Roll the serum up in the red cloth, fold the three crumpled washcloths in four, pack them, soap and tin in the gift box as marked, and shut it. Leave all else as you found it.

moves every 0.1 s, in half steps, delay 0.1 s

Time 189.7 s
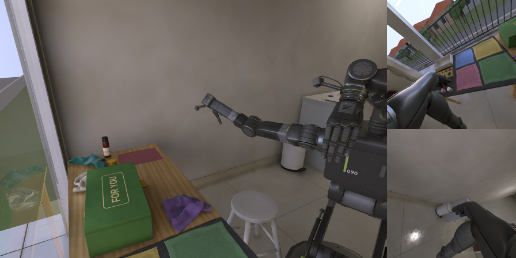C520 R546621627545588513520476595096t515488623i521606624m504606625r487607622l472604602e581610555 L597572401500600500567500574096t515512623i521394624m504394625r487393622l472396602e678540374

B496486501
B496486501
hold
B498498500
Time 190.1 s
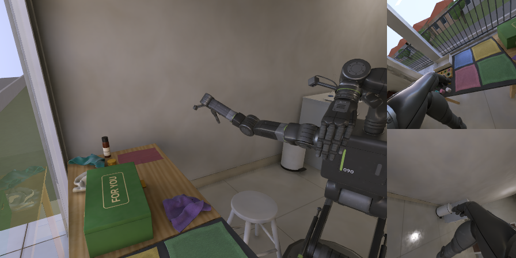C520 R543621631545588513520476595096t515488623i521606624m504606625r487607622l472604602e579610558 L594572405500600500567500574096t515512623i521394624m504394625r487393622l472396602e675540378

B496501500
B494501500
B492501500
B491500500
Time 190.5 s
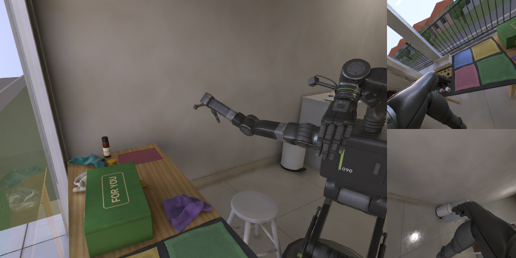C520 R545620632545588513520476595096t515488623i521606624m504606625r487607622l472604602e580610561 L596572405500600500567500574096t515512623i521394624m504394625r487393622l472396602e677540379

B491499500
B491499500
B492500500
B494500500
